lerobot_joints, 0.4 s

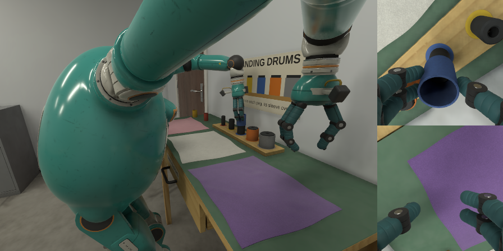R joints 111 102 -91 117 -74 84 61, 394 -379 1000, -1 0 -100, -91 42 1, 44, tips 0 -31 145, 12 30 147, -12 30 147. L joints 109 45 -82 93 -83 77 116, 511 31 961, 9 -10 -99, 70 71 -1, 35, tips 0 26 145, 12 -25 146, -12 -26 146. Torso joints 452. Base. Camera 28 -640 1160, 31 91 -28, 94 -33 -5
{"right_j1.pos": 110.6, "right_j2.pos": 101.7, "right_j3.pos": -91.4, "right_j4.pos": 116.6, "right_j5.pos": -74.0, "right_j6.pos": 83.9, "right_j7.pos": 61.1, "right_grip.pos": 35, "right_thumb_x.pos": 0.0, "right_thumb_y.pos": -31.1, "right_thumb_z.pos": 145.3, "right_index_x.pos": 11.5, "right_index_y.pos": 30.5, "right_index_z.pos": 146.5, "right_middle_x.pos": -11.5, "right_middle_y.pos": 30.1, "right_middle_z.pos": 146.7, "left_j1.pos": 109.1, "left_j2.pos": 45.1, "left_j3.pos": -81.9, "left_j4.pos": 92.6, "left_j5.pos": -83.1, "left_j6.pos": 76.8, "left_j7.pos": 116.1, "left_grip.pos": 28, "left_thumb_x.pos": 0.0, "left_thumb_y.pos": 26.0, "left_thumb_z.pos": 144.9, "left_index_x.pos": 11.5, "left_index_y.pos": -25.4, "left_index_z.pos": 146.1, "left_middle_x.pos": -11.5, "left_middle_y.pos": -26.3, "left_middle_z.pos": 146.4, "t1.pos": 451.9, "forward.pos": 0.0, "left.pos": 0.0, "turn_left.pos": 0.0}

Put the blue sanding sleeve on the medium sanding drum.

{"right_j1.pos": 110.6, "right_j2.pos": 101.7, "right_j3.pos": -91.4, "right_j4.pos": 116.7, "right_j5.pos": -74.0, "right_j6.pos": 83.9, "right_j7.pos": 61.1, "right_grip.pos": 35, "right_thumb_x.pos": 0.0, "right_thumb_y.pos": -30.8, "right_thumb_z.pos": 145.2, "right_index_x.pos": 11.5, "right_index_y.pos": 30.3, "right_index_z.pos": 146.4, "right_middle_x.pos": -11.5, "right_middle_y.pos": 30.2, "right_middle_z.pos": 146.7, "left_j1.pos": 107.4, "left_j2.pos": 44.5, "left_j3.pos": -82.8, "left_j4.pos": 92.8, "left_j5.pos": -84.9, "left_j6.pos": 75.1, "left_j7.pos": 116.5, "left_grip.pos": 16, "left_thumb_x.pos": 0.0, "left_thumb_y.pos": 15.5, "left_thumb_z.pos": 142.0, "left_index_x.pos": 11.5, "left_index_y.pos": -17.8, "left_index_z.pos": 144.3, "left_middle_x.pos": -11.5, "left_middle_y.pos": -17.4, "left_middle_z.pos": 144.4, "t1.pos": 451.9, "forward.pos": 0.0, "left.pos": 0.0, "turn_left.pos": 0.0}
